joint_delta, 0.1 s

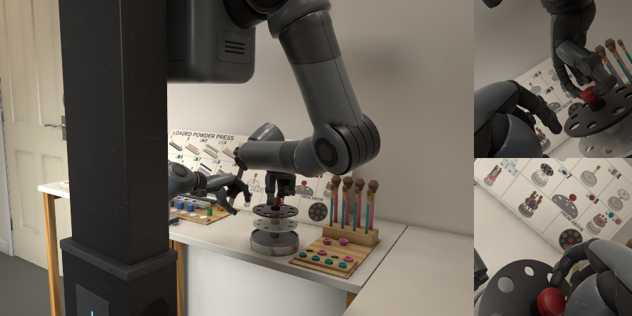R joints 7 27 -65 105 -17 -67 69, 409 -17 931, 0 -1 -100, 99 12 0, 20, tips 17 21 107, 26 72 109, 6 43 75, -13 40 66. L joints 2 48 -79 97 -83 -56 133, 347 74 926, 55 -21 -81, -80 14 -58, 21, tips 17 -21 123, 26 -72 124, 6 -44 75, -13 -40 67. Torso joints 886. Base. Camera -528 -605 1250, 77 61 -17, 62 -78 1

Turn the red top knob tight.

R579611457538655665322500t500500500i500499500m500500500r500500500 L500499500498500500500499t500501500i500499500m500500499r500500500 B500500500
